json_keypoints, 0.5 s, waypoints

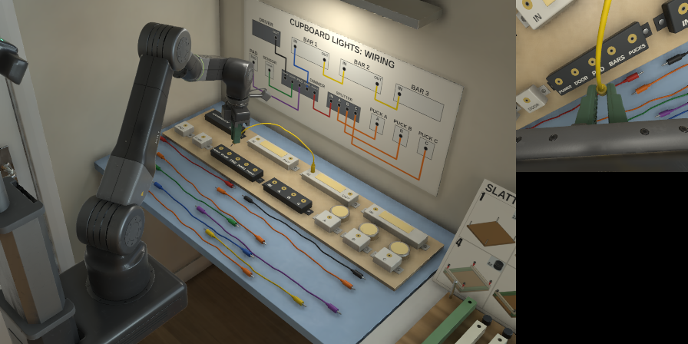R 637 183 132, -6 2 -100, -46 -89 0, 12. Camera -469 -955 1233, 57 54 -61, 69 -72 1
{"arm": {"points": [643.3, 180.4, 252.0, 643.9, 197.4, 132.2, 629.4, 169.2, 132.3]}}

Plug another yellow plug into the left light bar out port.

{"arm": {"points": [669.2, 154.8, 229.6, 724.7, 125.5, 126.8, 712.7, 109.5, 126.8]}}
